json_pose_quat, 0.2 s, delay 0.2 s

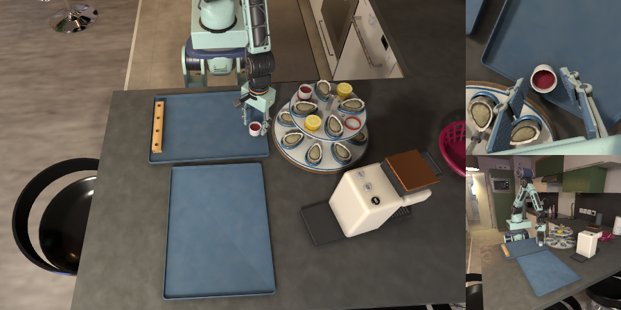R 453 117 47, 0 0 -100, -66 -75 0, 61. Base. Camera 1168 11 973, -54 2 -84, 5 100 -1
{"arm": {"position": [0.453, 0.117, 0.047], "rotation": [0.001, 0.936, -0.352, 0.003], "gripper": 0.061}, "base": [0.000, 0.000, 0.000]}

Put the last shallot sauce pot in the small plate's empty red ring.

{"arm": {"position": [0.453, 0.117, 0.040], "rotation": [0.000, 0.936, -0.351, 0.003]}}
